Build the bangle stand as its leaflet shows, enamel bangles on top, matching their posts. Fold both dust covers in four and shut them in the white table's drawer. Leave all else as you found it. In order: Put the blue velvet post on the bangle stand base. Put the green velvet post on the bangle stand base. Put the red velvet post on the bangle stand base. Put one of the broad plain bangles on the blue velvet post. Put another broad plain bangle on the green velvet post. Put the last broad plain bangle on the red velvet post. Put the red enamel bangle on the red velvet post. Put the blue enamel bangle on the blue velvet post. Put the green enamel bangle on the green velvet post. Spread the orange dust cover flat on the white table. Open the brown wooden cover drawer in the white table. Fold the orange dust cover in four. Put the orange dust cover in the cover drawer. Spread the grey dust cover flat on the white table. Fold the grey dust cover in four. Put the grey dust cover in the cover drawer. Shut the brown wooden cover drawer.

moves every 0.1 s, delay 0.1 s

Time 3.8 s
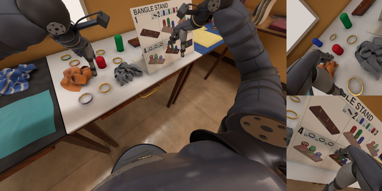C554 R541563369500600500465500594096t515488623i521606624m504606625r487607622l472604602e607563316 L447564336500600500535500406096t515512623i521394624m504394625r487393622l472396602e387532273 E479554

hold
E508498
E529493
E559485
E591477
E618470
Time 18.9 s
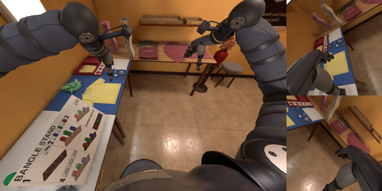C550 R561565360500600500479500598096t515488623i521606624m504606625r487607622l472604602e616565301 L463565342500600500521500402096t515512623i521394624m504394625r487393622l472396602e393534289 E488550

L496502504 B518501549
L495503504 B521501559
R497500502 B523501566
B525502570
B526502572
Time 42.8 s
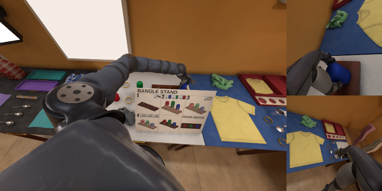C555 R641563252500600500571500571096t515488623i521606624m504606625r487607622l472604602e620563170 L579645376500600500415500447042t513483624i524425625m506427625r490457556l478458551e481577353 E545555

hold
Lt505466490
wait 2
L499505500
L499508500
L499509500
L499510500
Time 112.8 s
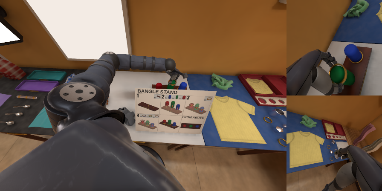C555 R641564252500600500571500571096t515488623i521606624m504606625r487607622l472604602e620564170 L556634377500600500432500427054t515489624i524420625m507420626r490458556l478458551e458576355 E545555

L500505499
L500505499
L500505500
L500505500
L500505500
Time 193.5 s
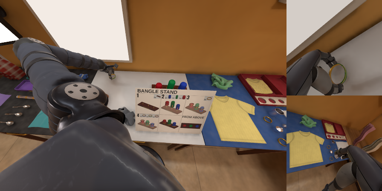C555 R641563252500600500571500571096t515488623i521606624m504606625r487607622l472604602e620563170 L433650409500600500504500400054t514489624i524420625m506421625r490457556l478458551e402549332 E545555

L527495491500506500500
L526495491500505500500
L526495491500505500500
L527495491500506499500
L527495491500506499500
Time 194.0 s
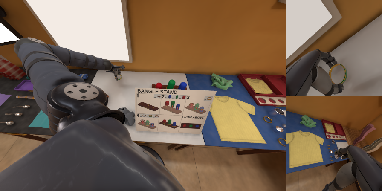C555 R641563252500600500571500571096t515488623i521606624m504606625r487607622l472604602e620563170 L448647404500600500494500400054t514489624i524420625m506421625r490457556l478458551e403550332 E545555

L526496491500505500500
L527495491500505500500
L527495491500506500500
L526495491500506500500
L526495491500505500500
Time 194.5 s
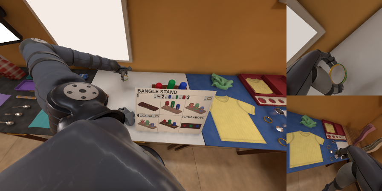C555 R641563252500600500571500571096t515488623i521606624m504606625r487607622l472604602e620563170 L463644399500600500483500402054t514489624i524420625m506421625r490457556l478458551e405551334 E545555

L526495490499505500500
L526495490499506500500
L527495491500506500500
L526495491500505500500
L526495491500505500500
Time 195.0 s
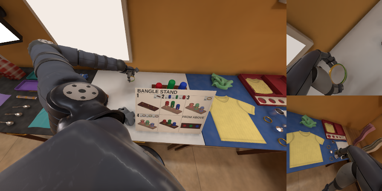C555 R641563252500600500571500571096t515488623i521606624m504606625r487607622l472604602e620563170 L479641393500600500472500404054t514489624i524420625m506421625r490457556l478458551e408554338 E545555

L526494491500506500500
L526493491500506500500
L526494491500505500500e511503509
L526494491500505500500e512503510
L526493492500506500500e512503509
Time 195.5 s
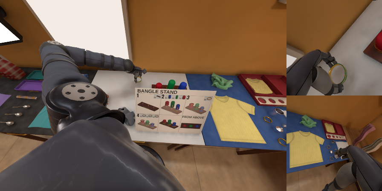C555 R641564252500600500571500571096t515488623i521606624m504606625r487607622l472604602e620564170 L493638388500600500462500408054t514489624i524420625m506421625r490457556l478458551e414557342 E545555

L526492492500506500500
L526491492500506500500
L526490493500507500500
L526488494500506499500
L525488495500506500500
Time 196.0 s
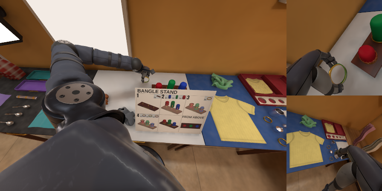C555 R641563252500600500571500571096t515488623i521606624m504606625r487607622l472604602e620563170 L507633384500600500452500413054t514489624i524420625m506421625r490457556l478458551e421558346 E545555

L525489495500506500500
L526489495500506500500
L526489495500506500500
L526490495500506500500
L526491496500506500500
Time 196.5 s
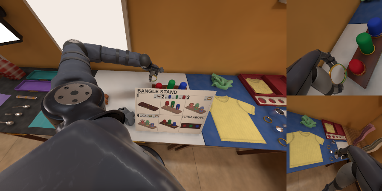C555 R641563252500600500571500571096t515488623i521606624m504606625r487607622l472604602e620563170 L521627381500600500442500419054t514489624i524420625m506421625r490457556l478458551e430559351 E545555

L527492496500507499500
L527494496500507499500e522498508
L527496496500506500500
L528498496500504500500
L528500496
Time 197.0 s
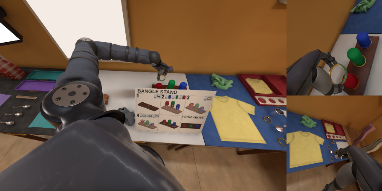C555 R641563252500600500571500571096t515488623i521606624m504606625r487607622l472604602e620563170 L536624379500600500432500426054t514489624i524420625m506421625r490457556l478458551e442560355 E545555

L528502496
L527503497
L525503497
L522503498
L517503499
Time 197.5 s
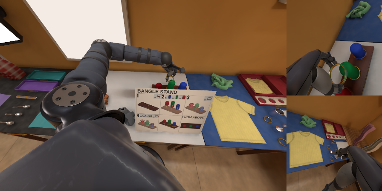C555 R641563252500600500571500571096t515488623i521606624m504606625r487607622l472604602e620563170 L551626377500600500432500427054t514489624i524420625m506421625r490457556l478458551e456563357 E545555

L511502499
L505501499
hold
hold
hold
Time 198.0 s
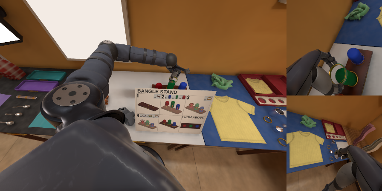C555 R641563252500600500571500571096t515488623i521606624m504606625r487607622l472604602e620563170 L555626377500600500432500427054t514489624i524420625m506421625r490457556l478458551e459564357 E545555

L500502500
L501504500
L501505500500501500500
L500505500
L500505500
L500505500
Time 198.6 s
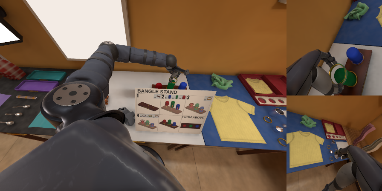C555 R641563252500600500571500571096t515488623i521606624m504606625r487607622l472604602e620563170 L556629377500600500431500427054t514489624i524420625m506421625r490457556l478458551e459565357 E545555

L500505500
L500505500
L500505500
L500505500
L500505500
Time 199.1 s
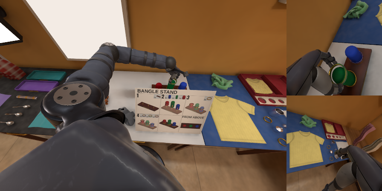C555 R641563252500600500571500571096t515488623i521606624m504606625r487607622l472604602e620563170 L556632377500600500431500427054t514489624i524420625m506421625r490457556l478458551e459566357 E545555

L500505500
L500505500
L499505500
L499505500
L500505500
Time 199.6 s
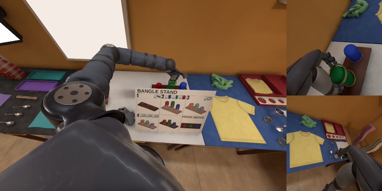C555 R641563252500600500571500571096t515488623i521606624m504606625r487607622l472604602e620563170 L556635377500600500431500427054t514489624i524420625m506421625r490457556l478458551e460568357 E545555

L500505499e501500500
L500505500e501500500
L500505500e502500500
L500505500
L500504500
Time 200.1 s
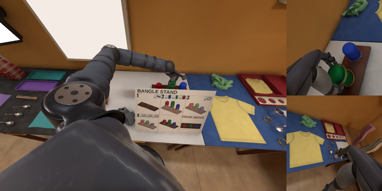C555 R641564252500600500571500571096t515488623i521606624m504606625r487607622l472604602e620563170 L556638377500600500431500427054t514489624i524420625m506421625r490457556l478458551e460568357 E545555

L500505500
L500505500
L500505499
L500505499
L500505500
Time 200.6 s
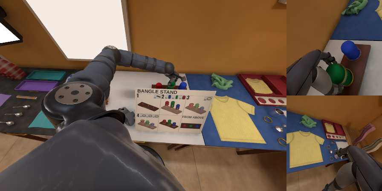C555 R641564252500600500571500571096t515488623i521606624m504606625r487607622l472604602e620564170 L556641377500600500431500427054t514489624i524420625m506421625r490457556l478458551e461569356 E545555

L500505500
L500505500
L500503500
hold
hold
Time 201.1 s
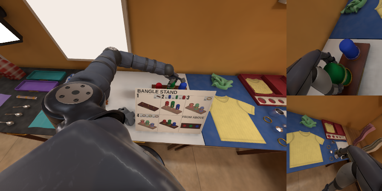C555 R641564252500600500571500571096t515488623i521606624m504606625r487607622l472604602e620563170 L556643377500600500431500427054t514489624i524420625m506421625r490457556l478458551e461570356 E545555

Lt500490499i500505500m500505499
Lt501500500i500501500m500501500
Lt500502500i500499500m500499500
Lt500502500i500497500m500497500
Lt500503500i500496500m500496500
Lt500507500i500492500m500491500r500501502l500501501
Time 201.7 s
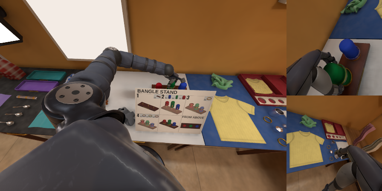C555 R641564252500600500571500571096t515488623i521606624m504606625r487607622l472604602e620564170 L556643377500600500431500427059t514492624i524418625m506419625r490457556l478458551e461570356 E545555

Lt501504500r500504504l501503503
Lr500501505l500501504
Lr500501503l501501503
Lr500499505l501501506
hold
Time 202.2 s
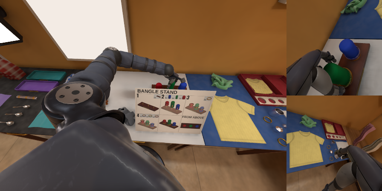C555 R641564252500600500571500571096t515488623i521606624m504606625r487607622l472604602e620564170 L556643377500600500431500427071t515496624i524411625m506411625r490459561l478460555e461570356 E545555

L500498500
L500497500r500500502
L500497500
Lr500501501
Lr500501501
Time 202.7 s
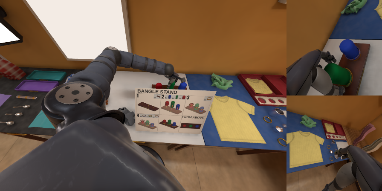C555 R641564252500600500571500571096t515488623i521606624m504606625r487607622l472604602e620564170 L556642377500600500431500427071t515497624i524411625m506411625r490459565l479461559e461570356 E545555

hold
hold
L500490500
L499480500
L498471500500499500500
L495467500500498500500
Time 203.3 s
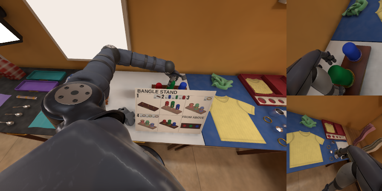C555 R641564252500600500571500571096t515488623i521606624m504606625r487607622l472604602e620564170 L555632377500600500432500427071t515497624i524411625m506411625r490460566l479461559e459567357 E545555

L486470501
L476478501500499500500
L468488501500498500500e471487498
L463496501e466491495
L462498501500499500500e464496492
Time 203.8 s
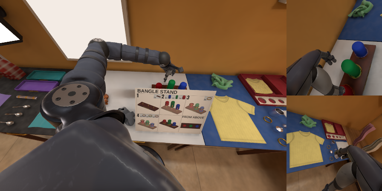C555 R641563252500600500571500571096t515488623i521606624m504606625r487607622l472604602e620563170 L541624378500600501434501425071t515497624i524411625m506411625r490460566l479461559e445560356 E545555

L462499501500498500500e467494491
L463500501
L463500501499499501500
L462500500499499501500
L462499500500499500500
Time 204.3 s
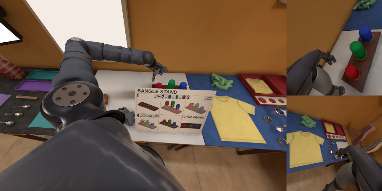C555 R641563252500600500571500571096t515488623i521606624m504606625r487607622l472604602e620563170 L520623378500600500436500423071t515497624i524411625m506411625r490460566l479461559e426557349 E545555

L462500500500499500500
L463500501500499500500
L466500501500499500500
L470500500
L477500500499499500500
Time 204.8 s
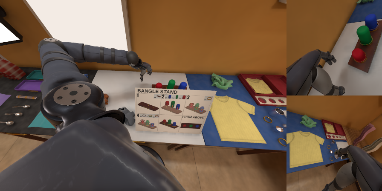C555 R641563252500600500571500571096t515488623i521606624m504606625r487607622l472604602e620563170 L501623379500600501437501422071t515497624i524411625m506411625r490460566l479461559e410553339 E545555

L485500500
L492500500
hold
hold
hold
L501491500500501500500
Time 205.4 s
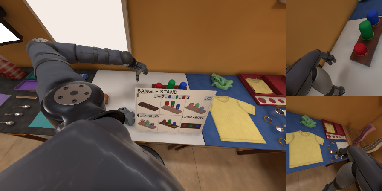C555 R641563252500600500571500571096t515488623i521606624m504606625r487607622l472604602e620563170 L496623379500600500438500422071t515497624i524411625m506411625r490460566l479461559e407552336 E545555

L501482499500502500500
L502473497500503501500
L504467496500504501500
L505465495500504500500
L506465494500504500500
